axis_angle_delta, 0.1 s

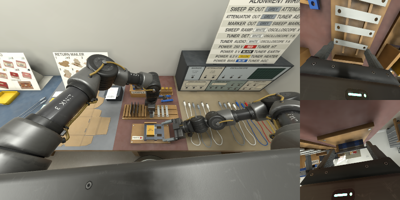R 324 -111 43, 6 82 -57, -100 8 1, 95. L 495 -46 29, 0 0 -100, -99 13 0, 96. Base. Head -4 54. Camera 123 -6 670, 58 -4 -81, -8 -100 0

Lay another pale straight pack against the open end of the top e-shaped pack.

right position: 0.1 1.6 0.0; rotation: 0.82 0.05 -0.58 0.1; gripper: 8.4
left position: 0.0 0.0 0.0; gripper: 8.4
base: 0.0 0.0 0.0
